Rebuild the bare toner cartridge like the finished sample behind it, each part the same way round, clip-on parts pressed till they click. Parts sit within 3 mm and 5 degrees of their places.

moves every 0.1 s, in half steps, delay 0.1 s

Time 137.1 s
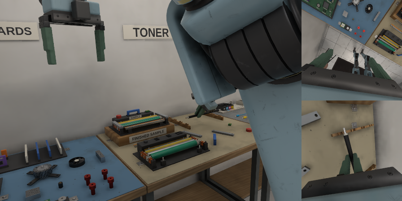C512 R557580527471582550458442570011e639499490 L457500378499600500569500573110e473437302

R453468406507500503497e466494508
R445478392509500506497e447506510
R442486387511500506497e428512513
R442490387513500507497e411518510
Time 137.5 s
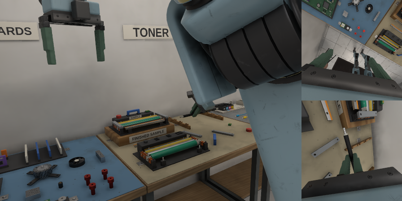C512 R546574506468577555461437566011e633498492 L457500378499600500569500573110e473437302

R442492387513500509497e398524503
R442498387513500509497e383532494
R444504388513500507497e373540484
R444504388513500507497e369544469
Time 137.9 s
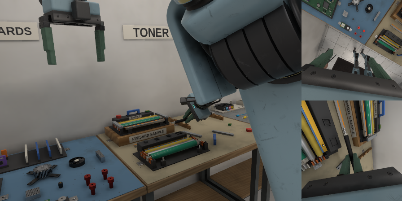C512 R533573481464569562464428560011e611503492 L457500378499600500569500573110e473437302

R444508386513500509497e354526452
R444512386513500509497e340498433
R444516388513500507497e338484410
R447522394509500504497e355482397
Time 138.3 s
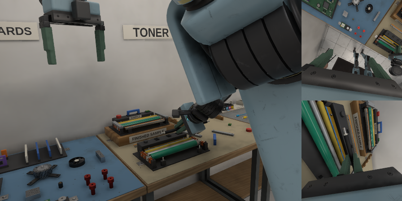C512 R520575456460561569469420552011e578508482 L457500378499600500569500573110e473437302

R455530406507500503497e381486396
R467532427506500503497e419500411
R477532451502498502497e456516441
R487532471500498500497
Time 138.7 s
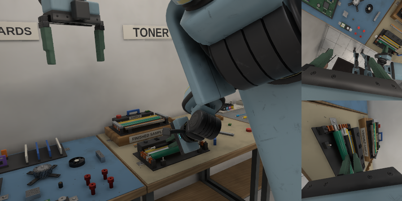C512 R511581438458555572472416547011e552506461 L457500377499600500569500573110e473437302

R496524489500500498497
R498512498500500500497
R500506500500500500497
R500500498500500500497
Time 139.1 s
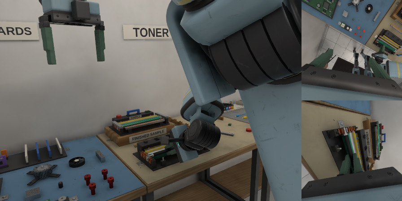C512 R510585435458555572472416547011e550510456 L457500378499600500569500573110e473438302

R500498500500500500497
R500500500500500500497
R500500500500500500497
R500500500500500500497
R500500500500500500497
R500500500500500500497
R500500500500500498497
R500502500500500498497
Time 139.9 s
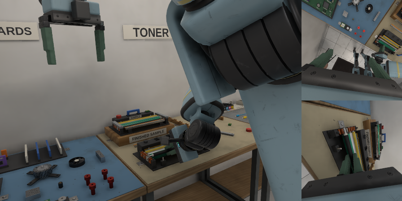C512 R510585435458555572472416547011e550510456 L457500378499600500569500573110e473438302

R500506498500498500497
R500510498500498500497
R500512500500500500497
R500512500500500500497
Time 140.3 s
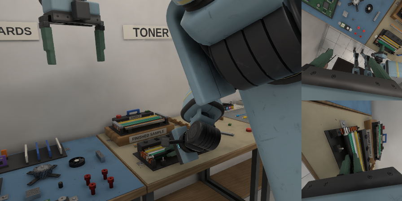C512 R510587435458555572471417547011e550511456 L457500378499600500569500573110e473438302

R500512500500500500497
R500512500
R498510500
hold
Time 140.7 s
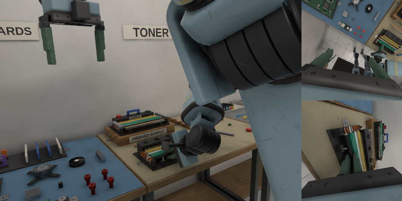C512 R510589435458555572471416547011e550513455 L457500378499600500569500573110e473438302

hold
hold
R500506500498500500510
R500506500498500500509
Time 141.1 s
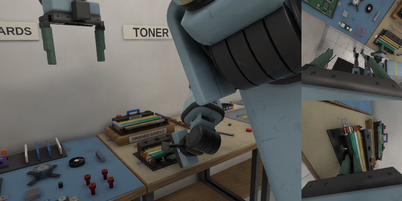C512 R510589435458554572472416547011e549513455 L457500378499600500569500573110e473438302

hold
hold
R500498498
R506488489
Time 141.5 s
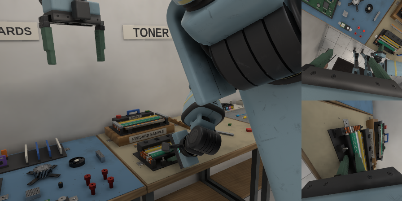C512 R510590435458555572472416547020e550514455 L457500378499600500569500573110e473438302

R512472482e493478495
R511448484495500495500e490444500
R503436505486500489500e507422530
R488438542473500483500e542416571
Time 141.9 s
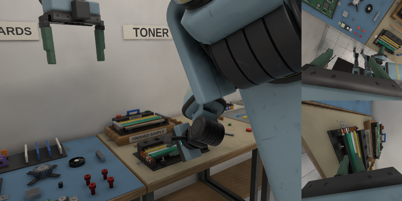C512 R512581432459558570469419550020e548508454 L457500378499600500569500573110e473437302

R472448574461500478500e577430598
R462468591456500473500e592454595
R459490596453500471500
R457506596451500470500
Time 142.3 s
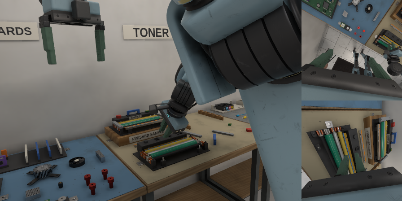C512 R506573448472582550457443570020e562493472 L457500378499600500569500573110e473437302

R458516592452498473500
R462524580457498478500
R468532571463498479500
R472544564469498482500
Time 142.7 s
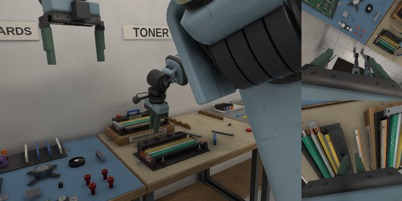C512 R497577468490598518450479584020e572495480 L457500378499600500569500573110e473437302

R475554554474500485500
R485556536483500491500
R492550519493500495500
R499536508498500498500
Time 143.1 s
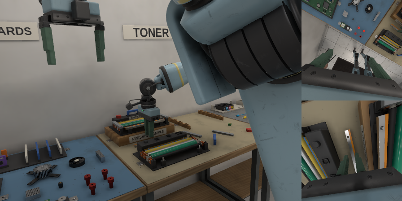C512 R493588478500600501449499586020e566507475 L457500378499600500569500573110e473437302

R500522502
R500510502
hold
hold
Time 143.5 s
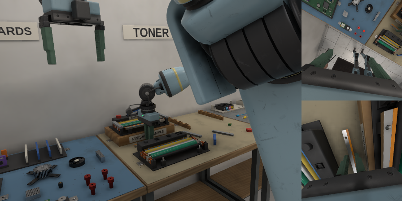C512 R493592478500600501449499586020e565510472 L457500378499600500569500573110e473437302

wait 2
R500506500500498500510
R500512500
R500512498
R500506500
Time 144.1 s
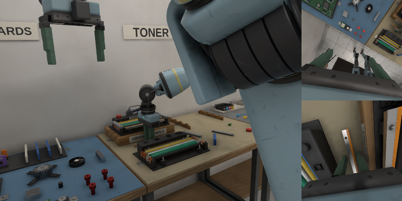C512 R493594478500600501448499585030e564511472 L457500378499600500569500573110e473437302

hold
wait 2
R500500500500500500470
hold
hold
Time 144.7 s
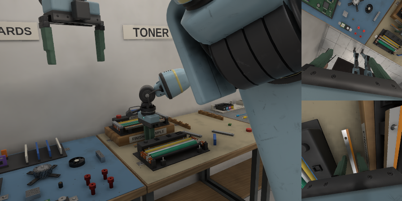C512 R493594478500600501448499585028e564512472 L457500378499600500569500573110e473437302

hold
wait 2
R500498500
R500492500
R500484500
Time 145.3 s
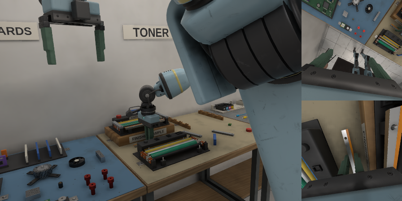C512 R493594478500600501448499585015e564512472 L457500378499600500569500573110e473437302

R500476500
R503462493
R510444480
R522436459
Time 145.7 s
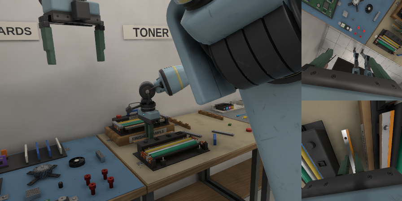C512 R493589478500600501448499585015e566508474 L457500378499600500569500573110e473437302

R539440434
R549452414
R553466404
R555484401498502498500
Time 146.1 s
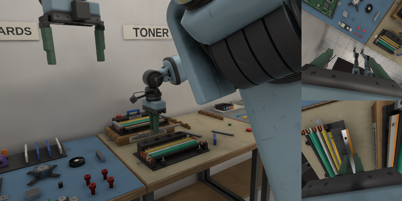C512 R500576464500600501448499586015e572499480 L457500378500600500569500573110e473437302

R556498399
R552514406
R544526421
R532536441
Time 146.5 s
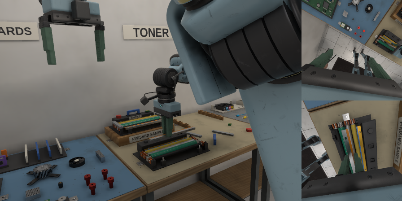C512 R512575443500600501449499586015e574497481 L457500378500600500569500573110e473437302

R519538463
R510532481
R503524493
R500514498
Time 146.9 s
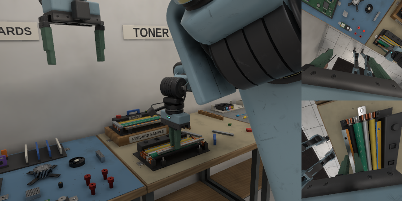C512 R517583433501600500449500586015e573502480 L457500378499600500569500573110e473437302

hold
hold
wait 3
R500500502
R500504502502500498500
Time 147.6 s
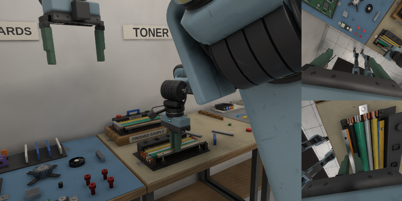C512 R517584433501600500449500586015e572503479 L457500378499600500569500573110e473437302

R500510500
R498514498
R498512500
R500510500
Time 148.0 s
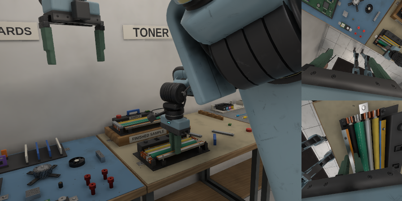C512 R517587433501600501449500586015e572504479 L457500378499600500569500573110e473437302

hold
hold
R500502500498500500510
R500502500498500500509
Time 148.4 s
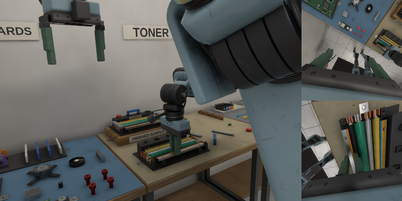C512 R517587433501600501449499586015e571505479 L457500378499600500569500573110e473437302

hold
hold
hold
R500492500
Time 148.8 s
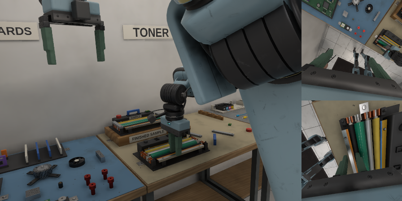C512 R517587433501600501449500586024e572505479 L457500378499600500569500573110e473437302

R502476502502500500500
R506462522502508500500
R516456546500520500500
R529464575500538500500
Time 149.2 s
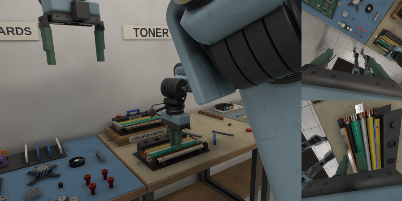C512 R518581436501600501453499588024e573502480 L457500378500600500569500573110e473437302

R538474601500552500500e578476541
R540486609500562502500
R539494605500566502500
R538502601500568500500
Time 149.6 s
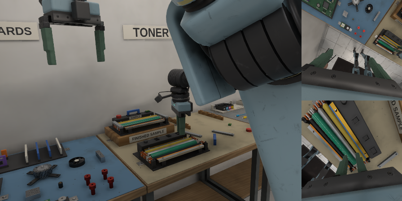C512 R526577458500600501492499600024e589498488 L457500378500600500569500573110e473438302

R536510598500568500500
R536518600500566500500e557504511
R537524605500566500500e551506508
R537532597500558500500e542512504
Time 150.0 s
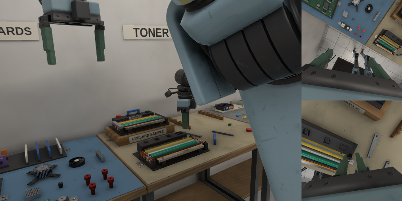C512 R534579480500600500543500590024e604499492 L457500378499600500569500573110e473438302

R533540584500546500500
R521542561500532500500
R513542537500520500500
R506532520502510500500
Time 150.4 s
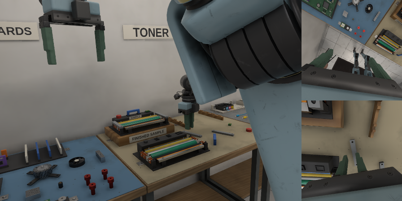C512 R541588496501600499569500572024e611502492 L457500378499600500569500573110e473437302

R503522507
R500512500
hold
hold
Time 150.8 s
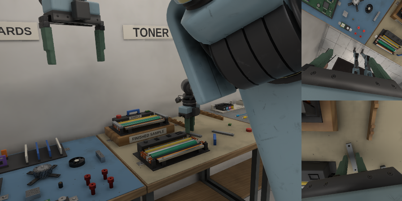C512 R542592498501600500571499571024e611505492 L457500378499600500569500573110e473437302

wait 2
R500506500500500500506
R500512500
R500512500
R500508500
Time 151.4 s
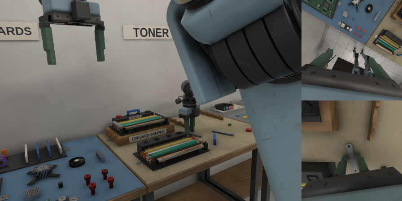C512 R542594498501600500571499571030e611506492 L457500378499600500569500573110e473437302

hold
hold
hold
R500500502500500500470
hold
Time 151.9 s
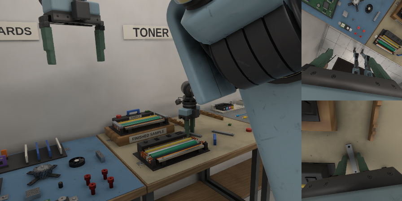C512 R542594498501600500571499571030e610506492 L457500378499600500569500573110e473437302

hold
hold
R500492498
R500480498
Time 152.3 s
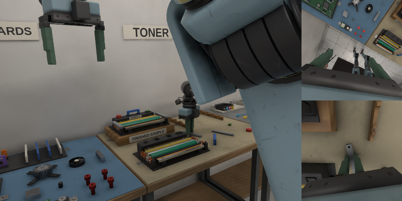C512 R542594498501600500571499571015e610506492 L457500378499600500569500573110e473437302

R500466488500502500500
R501456464500508500500
R502454437500516500500
R503458411498522500500e502478502
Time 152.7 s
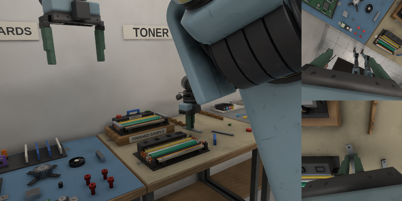C512 R541586492500600501574499567015e612503492 L457500378499600500569500573110e473437302

R503470401498524500500e492482500
R502482405500522498500
R501494419500516500500
R503504440498510500500
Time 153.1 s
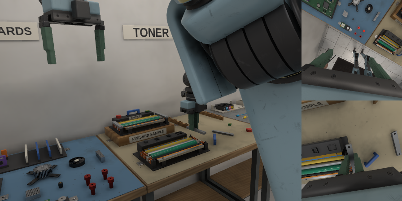C512 R542580472500600501584499554015e611499493 L457500378499600500569500573110e473437302

R501508462498506500500
R499510482
R499510494
hold
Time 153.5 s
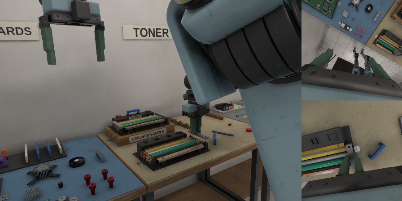C512 R542582464501600500586500551015e609501492 L457500378499600500569500573110e473437302

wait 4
R500502502
R500506502502500500500
R500514502
R500520500
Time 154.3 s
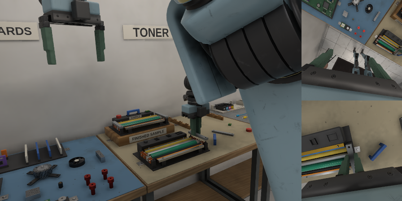C512 R542583465500600500586499551015e608502492 L457500378499600500569500573110e473437302

R500514500
hold
hold
R500510500
R500520500
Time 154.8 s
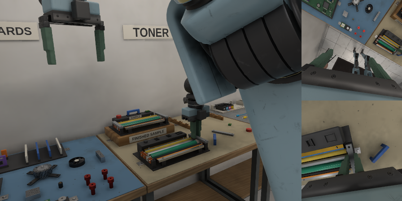C512 R542586465500600501586499551015e608503492 L457500378499600500569500573110e473437302

R500526500
R500530500
hold
R500526502
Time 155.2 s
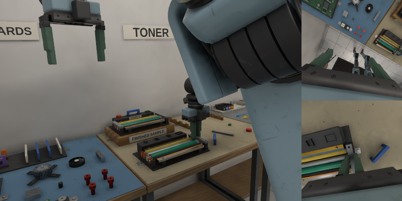C512 R542586465500600501586499551015e608504492 L457500377499600500569500573110e473437302

R500518500
R500508500
R500500500
R500496500
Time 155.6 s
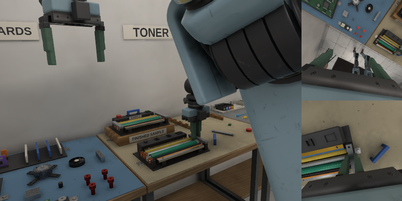C512 R542586465500600501586499551015e608504492 L457500378500600500569500573110e473437302

R500494500
hold
hold
R500494500498500500515
hold
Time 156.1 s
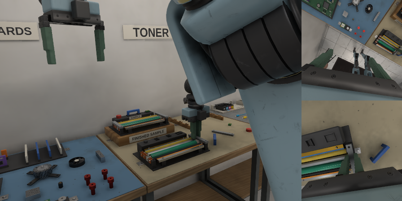C512 R542586465500600501586499551015e608504492 L457500378499600500569500573110e473437302

hold
hold
R500500500
R502492500
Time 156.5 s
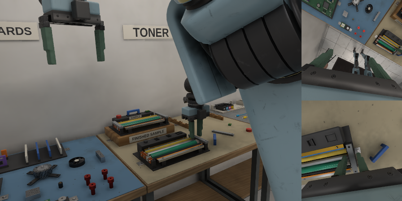C512 R542585465500600500586500551030e608503492 L457500378499600500569500573110e473437302

R507482505502500500500e507484503
R526480523502496500500e531478506
R549484544500490500500
R570494562500482500500
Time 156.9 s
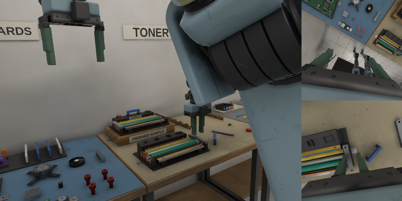C512 R546582468500600501585499553030e611501493 L457500378500600500569500573110e473438302

R584504573498476498500
R587512578498472498500
R583516577500472500500e588494484
R575522567500476500500
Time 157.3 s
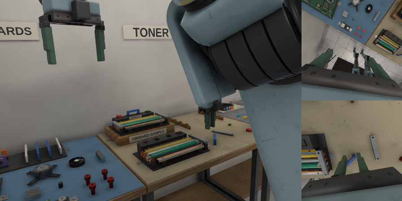C512 R564583484500600500574500568030e632499492 L457500378499600500569500573110e473438302

R564526559500482500500
R549532542500488498500
R529530528500494500500
R514524513500496500500
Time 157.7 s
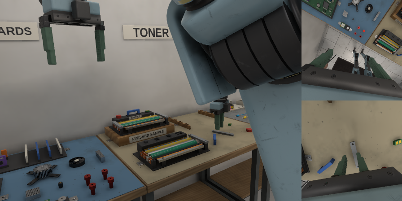C512 R577589495501600500565500576030e645500488 L457500378499600500569500573110e473437302

R505516505
hold
hold
hold
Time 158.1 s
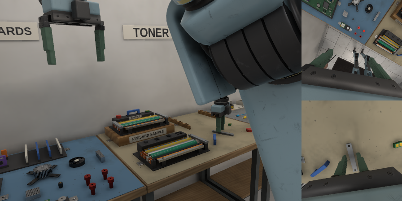C512 R578592496500600500564500577030e645501488 L457500378499600500569500573110e473437302

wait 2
R500506500500502500500
R500512498
R500512498
R500508500
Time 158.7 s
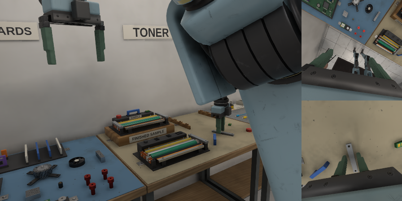C512 R578593496500600500565500576030e645501488 L457500378499600500569500573110e473437302

hold
hold
hold
R500500500500500500470
hold
